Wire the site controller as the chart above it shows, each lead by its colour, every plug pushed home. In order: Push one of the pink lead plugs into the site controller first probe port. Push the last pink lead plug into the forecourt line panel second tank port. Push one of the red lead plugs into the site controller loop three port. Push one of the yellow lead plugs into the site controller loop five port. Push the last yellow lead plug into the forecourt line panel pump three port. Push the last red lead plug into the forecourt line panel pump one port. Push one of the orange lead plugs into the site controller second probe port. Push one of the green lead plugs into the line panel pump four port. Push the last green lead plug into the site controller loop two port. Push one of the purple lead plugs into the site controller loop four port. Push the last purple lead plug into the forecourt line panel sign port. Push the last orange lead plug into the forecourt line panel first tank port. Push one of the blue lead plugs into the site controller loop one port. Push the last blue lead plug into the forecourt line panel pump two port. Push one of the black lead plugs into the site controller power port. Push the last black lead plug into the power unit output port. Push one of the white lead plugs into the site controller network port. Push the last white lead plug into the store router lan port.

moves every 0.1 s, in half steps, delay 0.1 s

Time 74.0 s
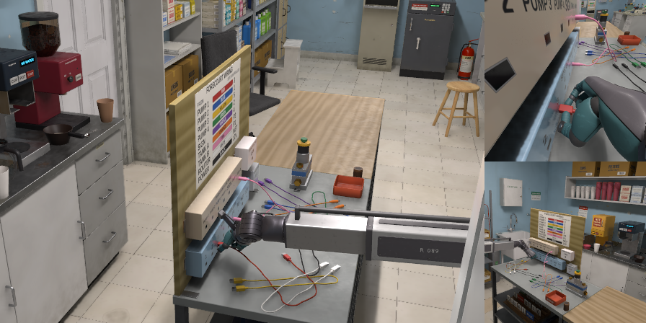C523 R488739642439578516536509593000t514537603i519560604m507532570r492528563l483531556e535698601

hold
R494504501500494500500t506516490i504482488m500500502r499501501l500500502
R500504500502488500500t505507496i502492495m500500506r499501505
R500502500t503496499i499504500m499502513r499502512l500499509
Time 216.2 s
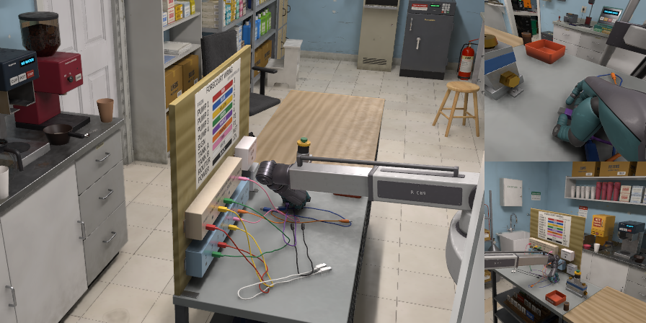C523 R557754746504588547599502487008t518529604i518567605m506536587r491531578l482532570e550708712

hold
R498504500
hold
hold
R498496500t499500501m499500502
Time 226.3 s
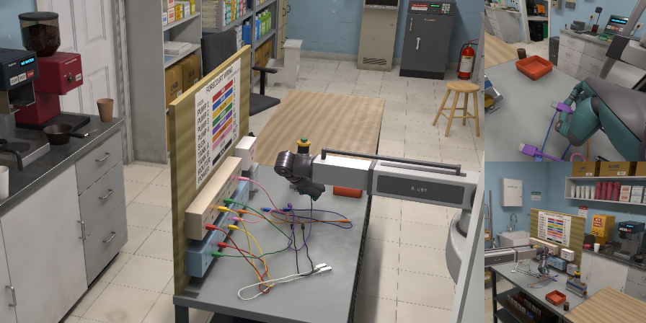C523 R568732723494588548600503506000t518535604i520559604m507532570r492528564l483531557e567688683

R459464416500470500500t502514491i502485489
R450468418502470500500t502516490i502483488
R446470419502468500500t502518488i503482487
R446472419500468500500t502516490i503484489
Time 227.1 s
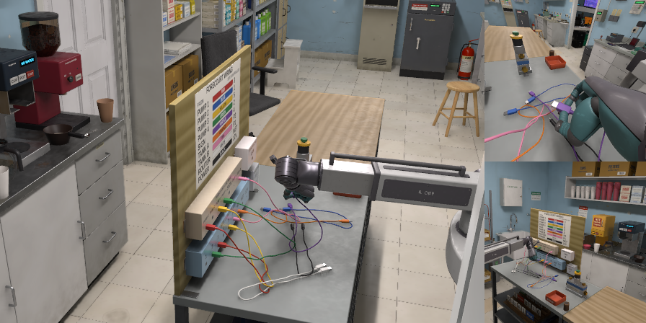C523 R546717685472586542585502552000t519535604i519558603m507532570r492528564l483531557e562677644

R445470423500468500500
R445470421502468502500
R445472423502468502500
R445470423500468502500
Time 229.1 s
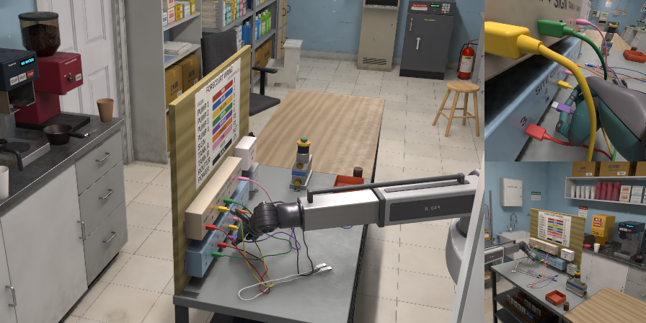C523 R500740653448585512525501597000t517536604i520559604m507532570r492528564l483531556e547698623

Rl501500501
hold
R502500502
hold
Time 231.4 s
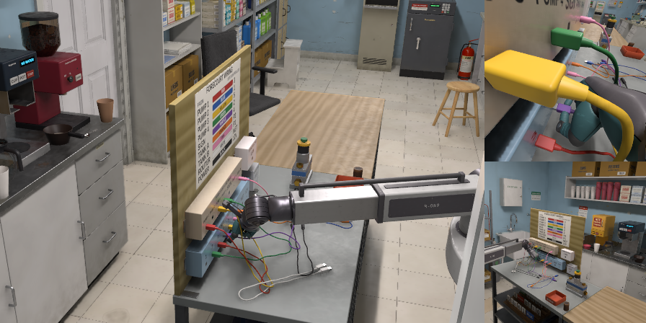C523 R496739655452587511531505595000t517536604i520559604m507532569r492528563l483531556e540695625

Rt502514492i502486491
Rt503515490i503484489
Rt503517489i501483487
Rt504519488i503481486
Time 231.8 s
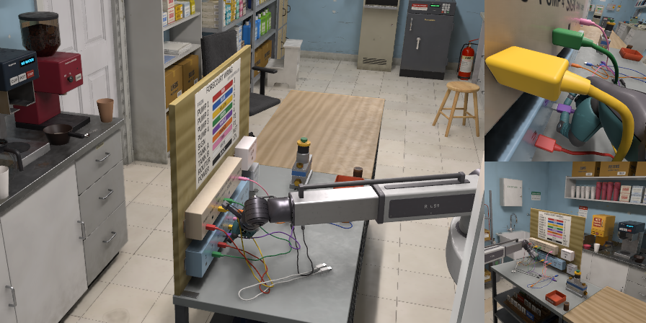C523 R496739655452587511531505595000t516536604i519559604m507533570r492528563l483531556e540695626

hold
Rt504520487
R495500503494502501500i504481485
R495500503487502503500t504520486
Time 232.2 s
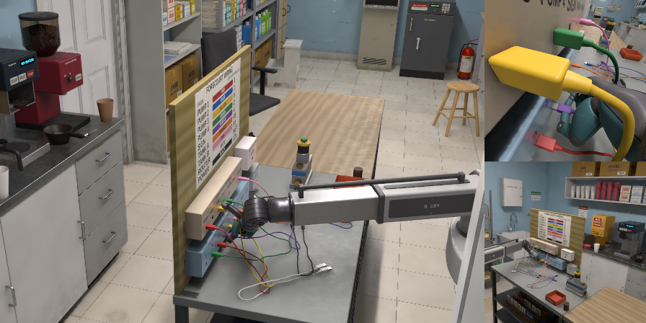C523 R496739655451587510531507595000t516536604i519559604m507533570r492528563l483531556e540694626

R491500504491502506500
R487502503498502508500
R487502505502504509500
R485500505504504511500
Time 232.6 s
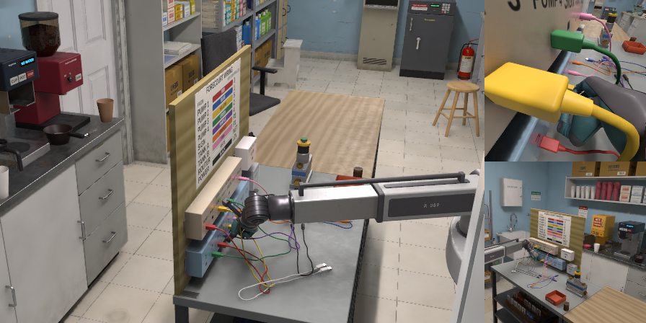C523 R495739655447584508533511594000t515536604i519559604m507533570r492528563l483531556e540695627

R483500505503504513500
R480502506503506513500
R478502506505506513500
R478502506505506513500
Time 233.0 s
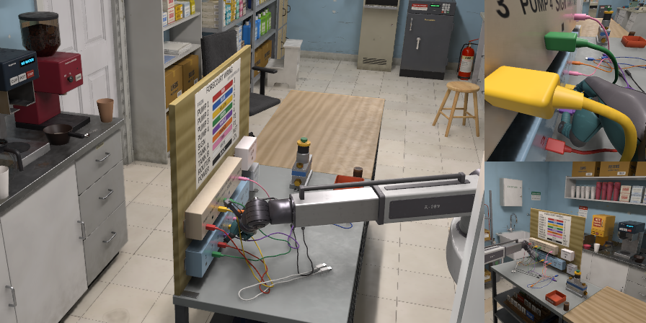C523 R493739656439578514536512593000t514536604i519559604m507533570r492528563l483531556e540697625

hold
hold
R485500505500500500500
hold
R487502503500498500500t507519488
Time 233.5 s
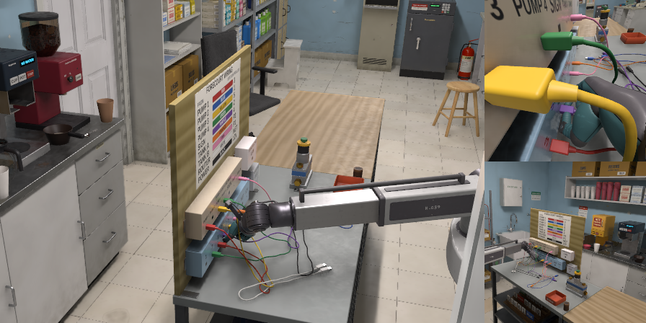C523 R492739656436576516537512592000t512537603i519559604m507533570r492528563l483531556e541698625

R495502503500492500500t507513492i503486491m500500503r500500502l501499504
R502502502500488500500t505502499i500498498m500501510r499502509l500500511
R502500502t504492500i499508501m500502510r499501508l500500509
R500500502t502492499i499509501r499501506l499502511
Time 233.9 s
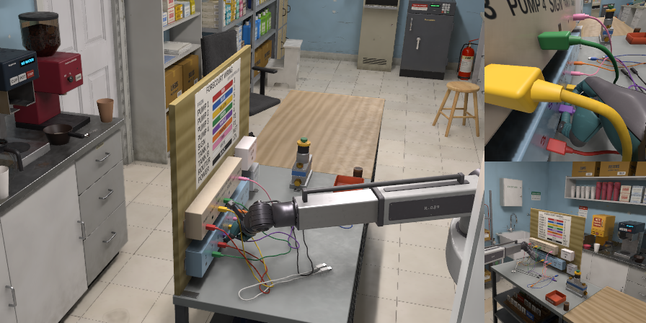C523 R493739656435575512531512594000t516535604i518561604m507534578r492529572l483531563e544698626

Rt502491500i498509501m500501503r500501505l499502509
Ri499504501m500501503r500502506l499502508
Rt500498501i500501500r499502506l500501504
Rt500498501i500499500m500501503r499503505l501501501
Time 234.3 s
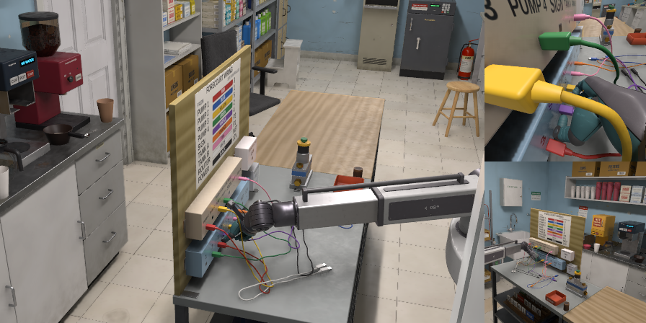C523 R493739656435575512532512594010t517528604i517569605m507535582r492531578l481532572e543698626

R502498500t500498501m499502504
R521478496m499502505r500502502l501500499
R543458491500500498500r500501500
R569456482499510496500t500500499m500500502r500499498
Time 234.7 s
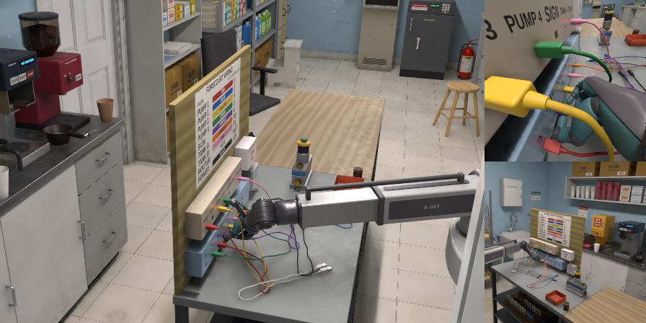C523 R497734654436576512532512594012t517526605i517569605m506537587r491533581l482532571e548694625

R589464476499522494500r500498497
R598472474500526492500t500501500
R600478474498526489500t500501500
R601480478496526489500m500500499
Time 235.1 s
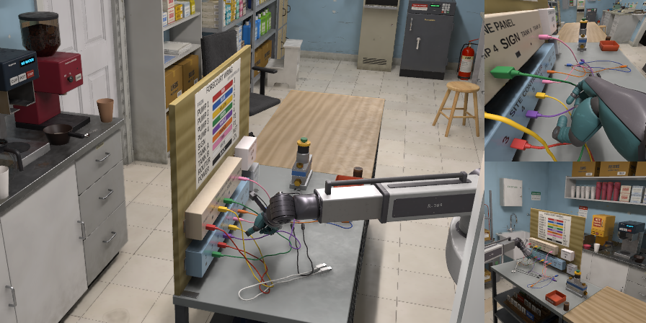C523 R519727648443579522548510587011t517527604i517569605m506536587r491532579l482532570e561687617

R600482490496528491500
R594488518498528491500
R584496546496528489500
R568504574496528491500
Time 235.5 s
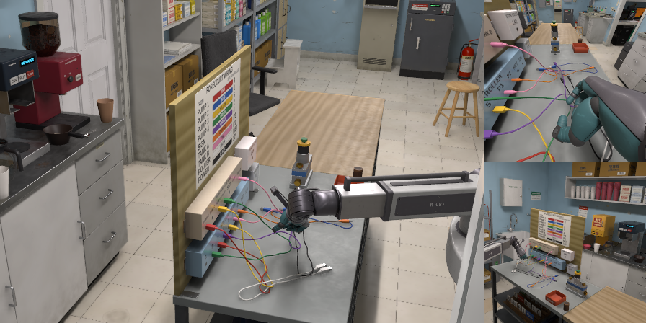C523 R540725652454583530565509575011t517527604i517569605m506536586r491532579l482532570e572683619

R550510592496526491500
R539512598494526491500
R536512602494528491500
R533512603496528491500
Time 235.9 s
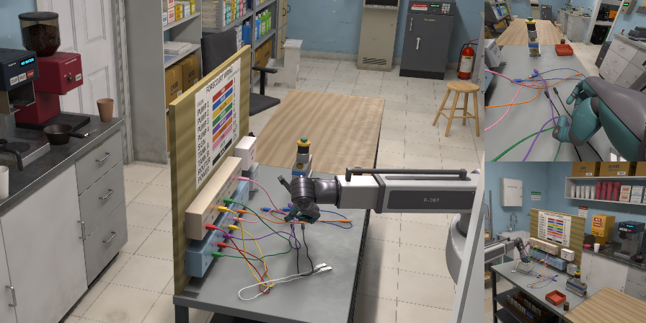C523 R551727672465587534579508560011t517527604i517569605m506536586r491532579l482532570e573684637

R532514603495526493500
R525516603495526493500
R517518606493528492500
R504522605493528494500
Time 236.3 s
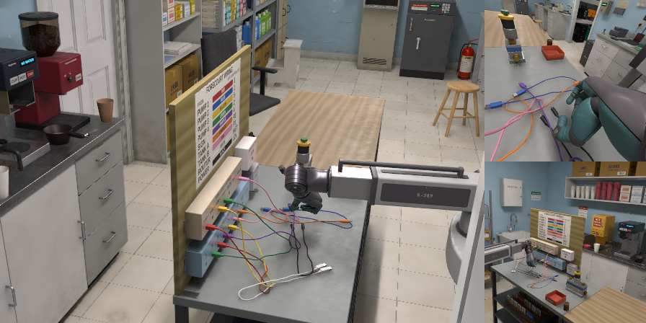C523 R557731695477591536590506543011t517527604i517569605m506536586r491532579l482532570e569686659

R490526606495526495500
R477528601493526494500
R467532597493526494500
R464536593493526496500
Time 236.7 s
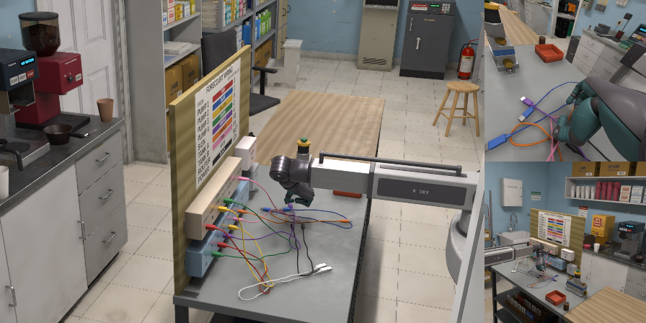C523 R553737717488593534597504523011t517527604i517569605m506536586r491532579l482532570e556690684

R468538585495524497500
R481540563496514497500
R492536539498506500500
R498522518
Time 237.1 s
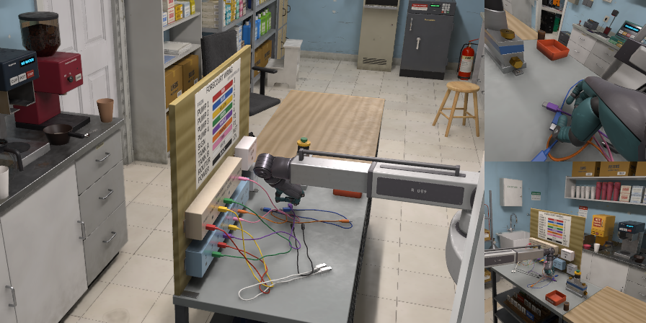C523 R549746732494595532599502511011t517527604i517569605m506536586r491532579l482532570e547697700

R501510506
R500502502500500500500
R500500500
R500500500
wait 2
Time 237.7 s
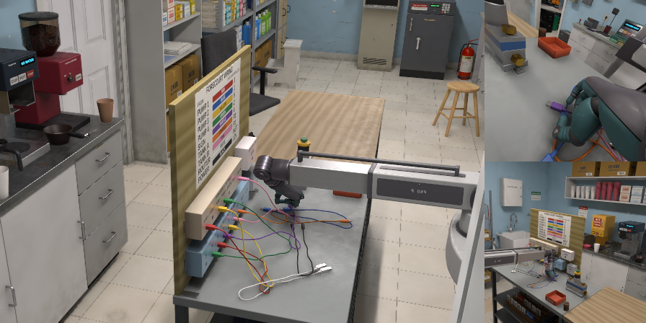C523 R549747732494595532599502511011t517527604i517569605m506536586r491532579l482532570e547698701

hold
R509510514500496500500t500501500i500498500
R519522526500492500500r500500499
R516524522500492500500t500507498i501493497m500499498r500499496l500500498
R510520512t500502500i500498500m500500501r500500499l500500501
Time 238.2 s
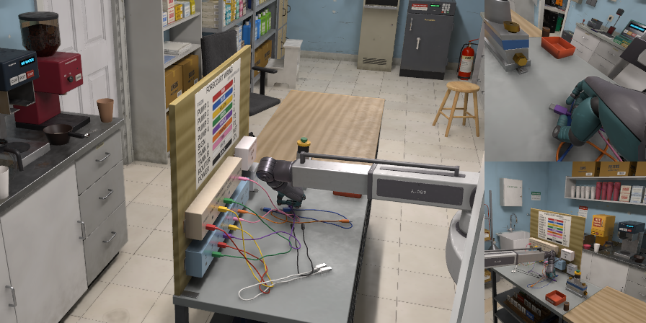C523 R552751736493595531599502515007t517529603i518566605m506536586r491531578l482532570e551701703

R505518505500498500500t501504499i501495498m500500499r500499498l501500500
R500514502t500498501i500502501m500501501r500500501l500500502
R498512500
R500512500t500499501i500499501
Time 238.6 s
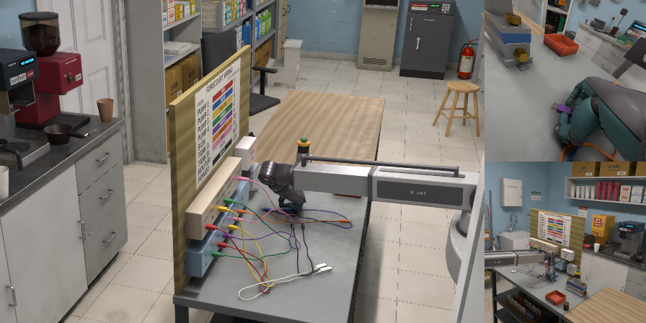C523 R552754737493595531599502516005t518530604i518565604m506536586r491531579l482532570e552704703

R500510502t500504501i500496500m500500501r500500499l500501501
hold
R498506502t499500500i500496500
Rt499502498i500497499m500500501
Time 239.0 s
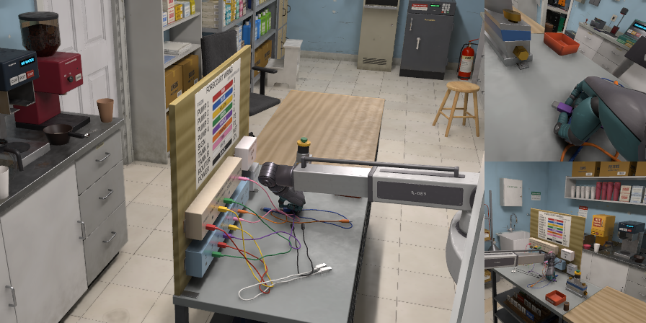C523 R552755737493595531599502516001t518533604i518561604m506536585r491531579l482532570e552705704

R500506500t500509495i502491495m500499498r500499496l501499497
Rt501518491i503485490m500498496l502499496
Rt502520489i504484488m500498496r500499496
Ri503484489m500498496r500499496l502500496
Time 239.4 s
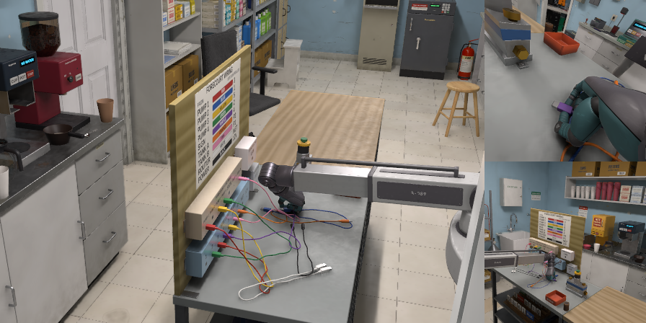C523 R552755737493595531599503516000t518534603i520558603m507534581r491531575l483531567e552705703

R500498502m500499496r500499496l501499496
R500492502m500499496r500499496l501499496
R500486502t502517490i503485491m500499496r500499496l501499496
R500480500t501512493i502489494m500499496r500499496l501500496
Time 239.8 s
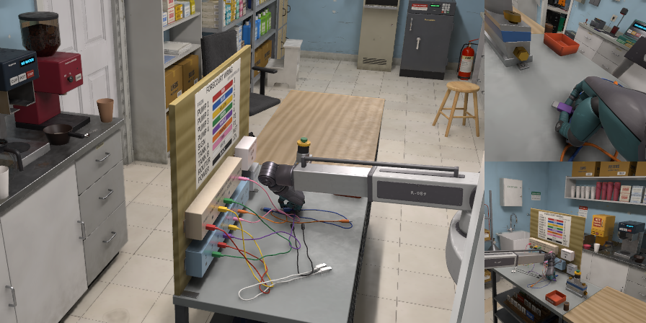C523 R552753737493595531599502516000t518535604i519558603m507533577r491529571l483530562e552704703

R500474500t500508495i501492495m500499496r500499496
R500468500t501508495m500499496r500499496l500500498
R500462502m500500496r500500496l500500498
R498460502r500500496
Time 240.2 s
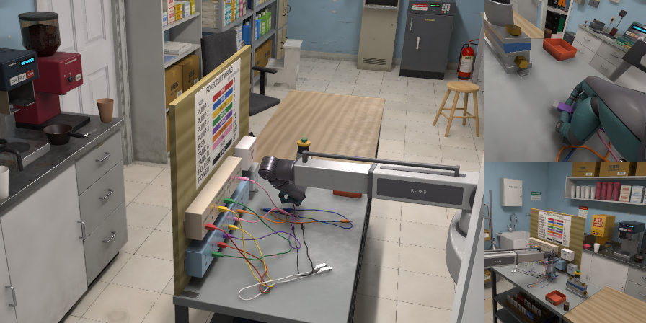C523 R552746737493595531599502516000t518535604i519559604m507532572r492528567l483530558e552698703

R500476502
R500494500
Rr500500497l500501500
hold
R500496500502498500500
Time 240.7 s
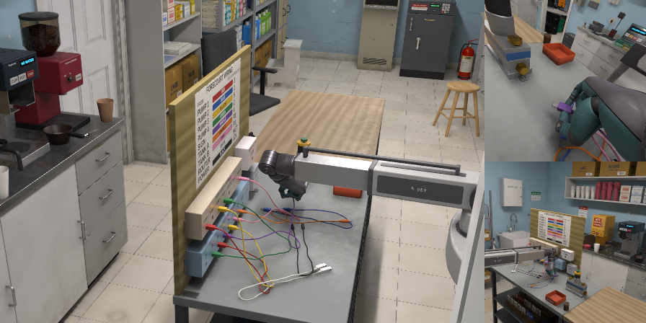C523 R552743737493595531599502516000t518535604i519559604m507532570r492528564l483531556e552695703

R497474493502492500500
R494450482502484502500
R487442456504476503500
R480448430504472501500
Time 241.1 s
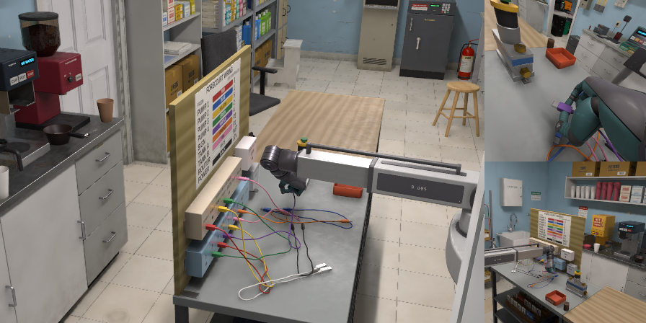C523 R550734731488594532596503527000t518535604i519559604m507532570r492528564l483531556e554687696

R475454417504470503500
R473458415504470503500t501510495i503489493r500501499l501500501
R473458413504470503500t500509495m500500499
R473460413504470503500i501489493
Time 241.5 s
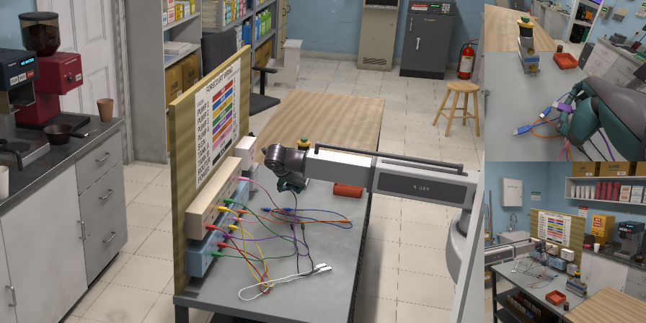C523 R544724712479593531587504549000t517535604i526558603m507532570r492529564l483531556e557679675

R473460415503470505500t502512493i496489493
R473460415503470505500t504514491i496488491
R473458415503470505500t505516490i500485490
R473460415501470504500t503514491i502487491
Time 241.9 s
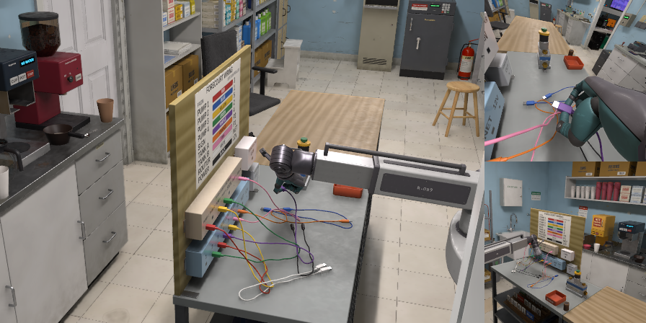C523 R538715692469591528573505568000t518536605i519558603m507532569r492529564l483531556e560672655

R473460415501470504500t503516490i503485490
R473462417501470504500t502517488i503484488
R468462418501470504500t503518488i503483488
R459468424501470504500
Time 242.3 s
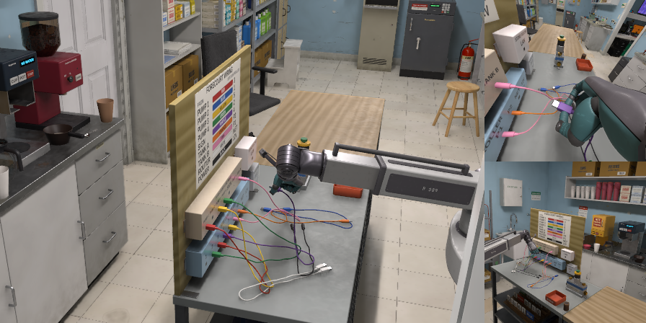C523 R531706673461590521556505583000t518536604i519558603m507532569r492529564l483531556e563665639

R438486446501468504500
R420504471499468506500
R414520500499470506500
R418528520499474506500
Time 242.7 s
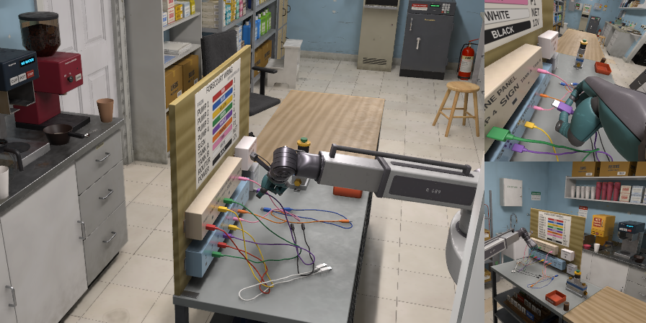C523 R515706665454588511535506594000t518536604i519558603m507532569r492529564l483531556e556665634

R433524525499484504500
R451514520500492502500
R471506512
R490502508t502516489i503485490
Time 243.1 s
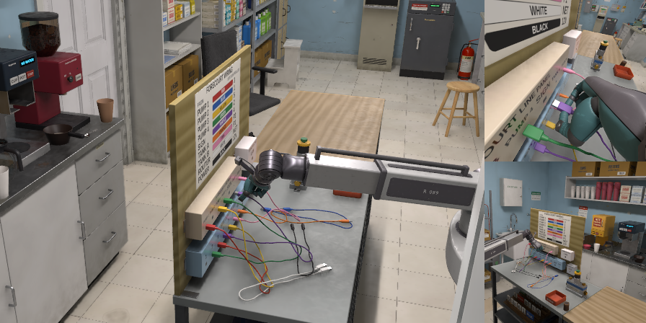C523 R504709668452587507527507596000t518536604i519558603m507532569r492529564l483531556e548668638

R499502506t502512493i502489494r500500498
Rt501508495i501492496
R499500504
hold
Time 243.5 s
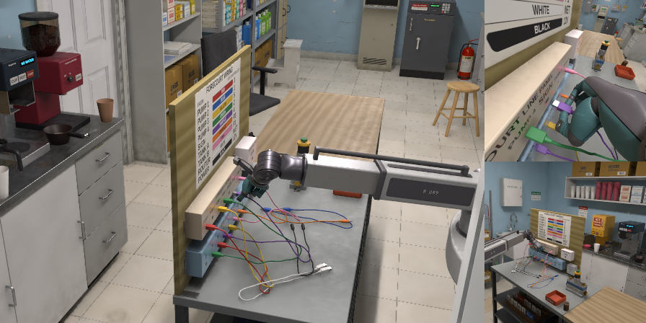C523 R504709668452587507527507596000t518536604i519559604m507532569r492529564l483531556e548669638

Ri502491494
hold
hold
R495498503498498491500
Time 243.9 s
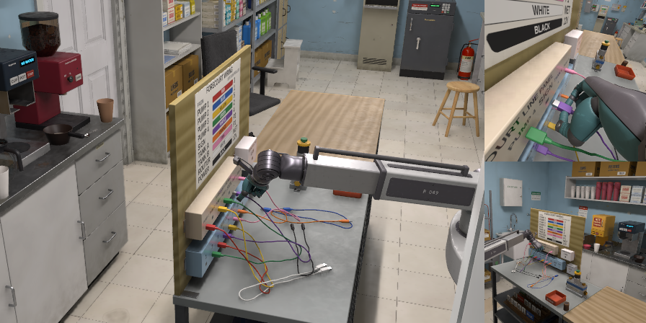C523 R504709668452587507527507596000t518536604i519559604m507532569r492529564l483531556e548669638

R492496507495494483500
R492496509494494480500
R492496507494494482500
R491498504496496489500
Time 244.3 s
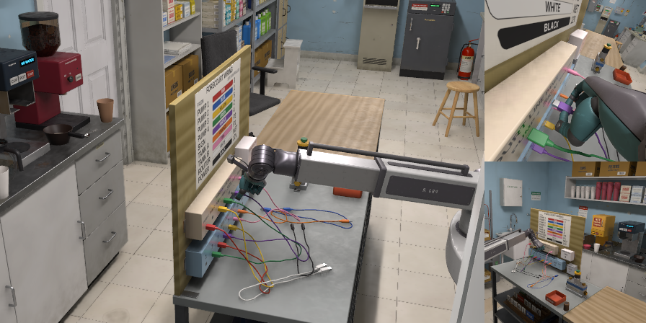C523 R502709669463593502524507597000t518536604i519559604m507532569r492529564l483531556e542665641

R491498504499500496500
R493500505494500501500
R493500505491500502500
R495498505506500499500
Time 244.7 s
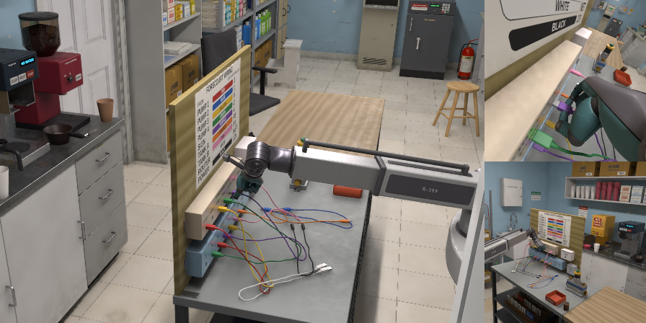C523 R501709669464593498524511597000t518536604i519559604m507532569r492529564l483531556e540664643

R495498503519500496500
R495500503509500498500t502509495i503489493
R495502503492500500500t502511494i503487492
Rt502513493i501485490
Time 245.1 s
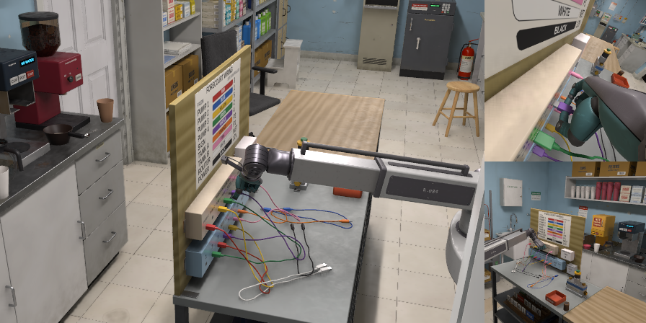C523 R501709670466594503524506597000t518536604i524559604m507532569r492529564l483531556e539665641

R496500501496500501500t502515491i499484488
Rt503514492i502485490
Rt503515491i503485490
Rt504518489i504483488
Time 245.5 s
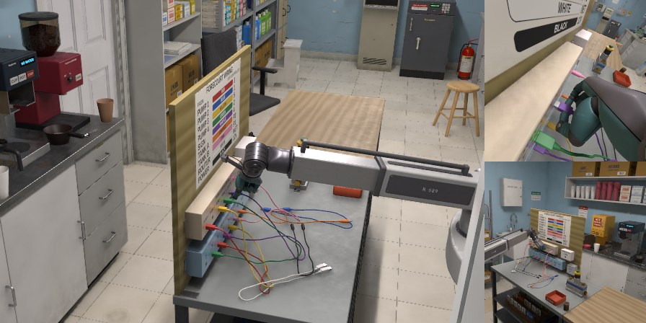C523 R500709669465594501524508597000t517536604i520559603m507532569r492529564l483531556e539665642

R506500501i503483487
R513500499
R513500499502502509500t503514492i503487491
R508500500505504517500t502509495i502491495l501500500
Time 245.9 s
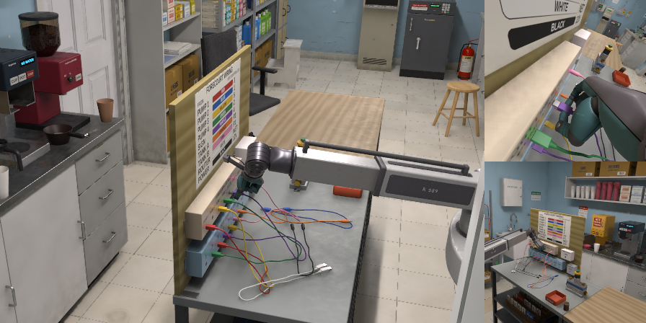C523 R502709669463593502524508597000t518535604i519558603m507532569r492529564l483531556e542665641

R506502499506506520500t501508496i501492496
R504502499506506518500l500500501
R502500500504504511500i501491494
hold
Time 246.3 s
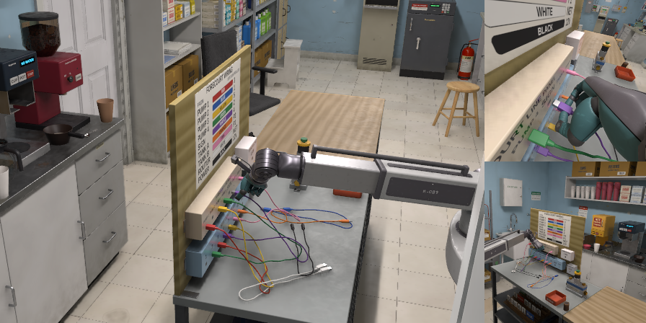C523 R503709669452587507527507596000t518535605i519559604m507532569r492529564l483531556e547668638

hold
hold
hold
R499500504497494493500
R499498506495486485500
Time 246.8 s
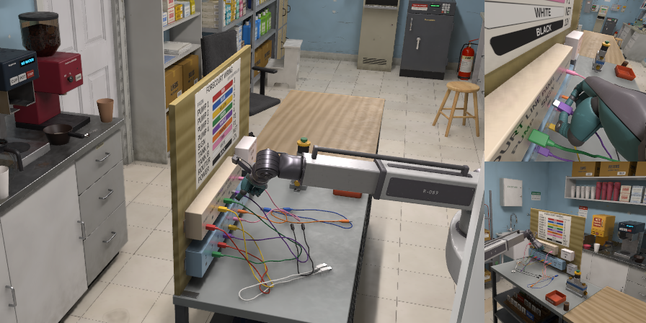C523 R503709669452588507527507596000t518535605i519559603m507532569r492529564l483531556e547668639

R497498505492484482500
R497496505494486482500
R495498505496492489500
R491500506
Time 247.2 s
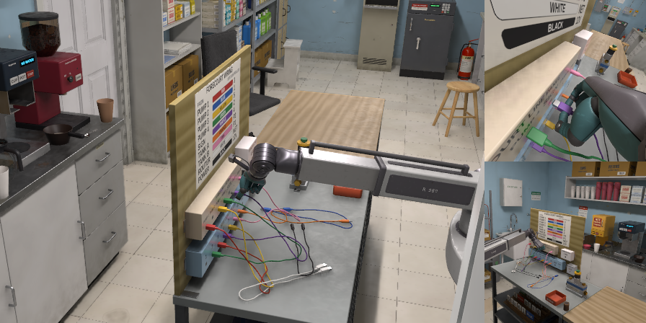C523 R502708669463593498517508598000t518535605i519559603m507532569r492529564l483531556e544664643

R491500506494500501500
R493500505491500502500
R495498503506500499500
R495498503519500496500
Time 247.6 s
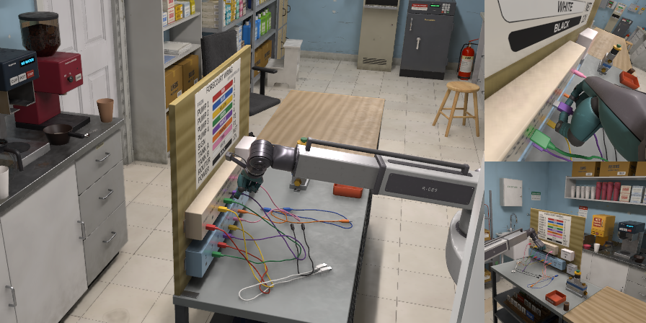C523 R501709670463593496517511598000t518535605i519559603m507532569r492529564l483531556e542664643

R496500501509500498500t502509494
R497500504493500503500
R497500505491500502500t502511493i502489493
Rt502513493i503487492
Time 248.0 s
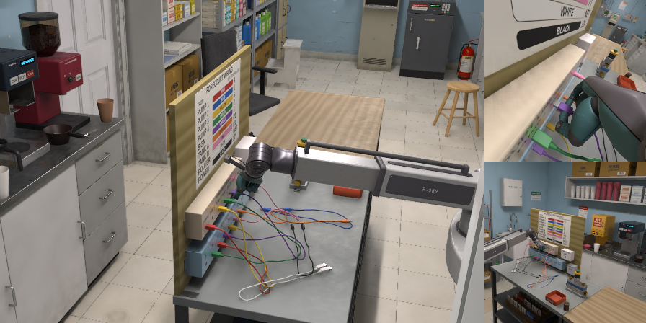C523 R500708670464593499517508598000t518535604i519559603m507532569r492529564l483531556e542665643

Rt502515491i503486490
Rt503517490i504484489
Rt503519488i504482487
R493500503499502504500t504519487
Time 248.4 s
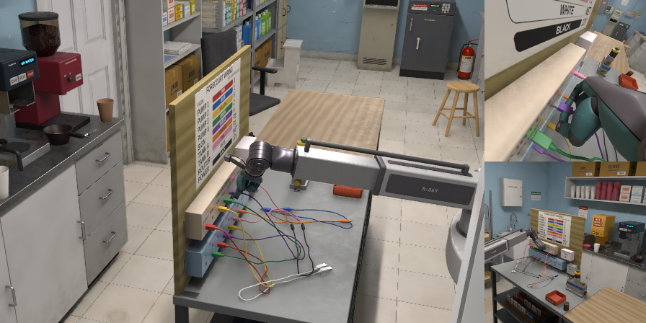C523 R500708670464593498517508598000t517535604i519558603m507532569r492529564l483531556e542665643

R487500501500504508500
R485500501502504511500t504520487
R485500503504504511500
R483500505504506511500
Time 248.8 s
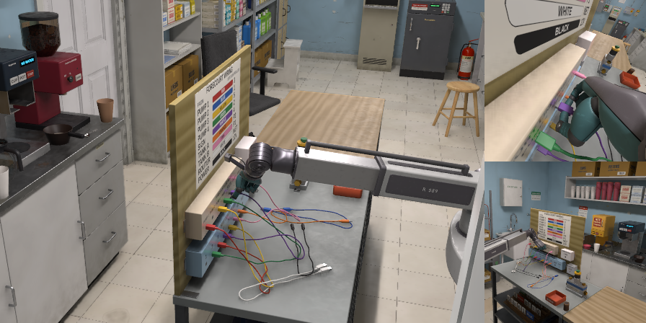C523 R499709670458591500519508598000t517536604i519558603m507532569r492529564l483531556e542666642

R480500506503506513500
R478500506505506515500
R481500504505506513500t503520486
R485500503502502509500
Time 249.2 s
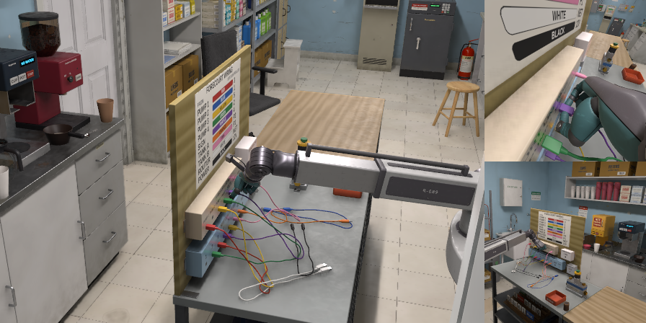C523 R497708670449586506523507597000t516536604i519559603m507532569r492529564l483531556e543669640

hold
hold
R493500503500494498500t504515491i503486491r500500499
R500500502502490498500t502505497i501495497r500500499
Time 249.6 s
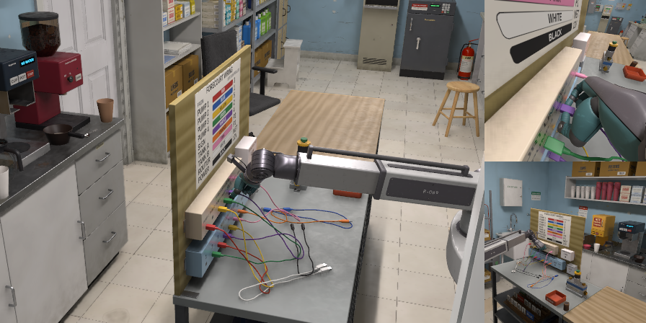C523 R496708670447585506523507597000t515536604i519559603m507532569r492529564l483531556e544669641

R500500502500492500500t499500500i500501500r499500500l500500499
Rt499499500r499500500l500500499
Rt499499500r501500500l500500501
R500502502t500498500i500500499r501500500l500500501
